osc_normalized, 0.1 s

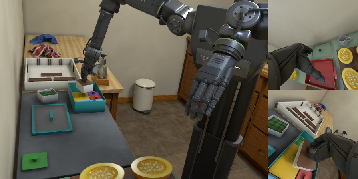R 169 -656 996, 3 0 -100, -52 -85 -1, 10, tips 13 23 104, 21 46 105, 5 47 104, -8 36 47, -18 35 42. L 528 99 1276, 0 0 -100, -100 0 0, 81, tips 13 10 103, 18 -89 104, 3 -90 105, -11 -90 102, -24 -88 86. Base. Camera 1021 268 1511, -75 -53 -40, -61 78 12

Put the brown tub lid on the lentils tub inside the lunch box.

[-0.107, -0.046, 0.001, 0.000, 0.001, -0.084, 1.00, 0.000, 0.000, 0.000, 0.000, 0.000, 0.000, 0.000, 0.000, 0.000, 0.000, 0.000, 0.000, 0.000, 0.000, 0.000, 0.000, 0.000, 0.000, 0.000, 0.000, 0.000, -1.00, 0.000, 0.000, 0.000, 0.000, 0.000, 0.000, 0.000, 0.000, 0.000, 0.000, 0.000, 0.000, 0.000, 0.000, 0.000, 0.000, 0.000, 0.000]
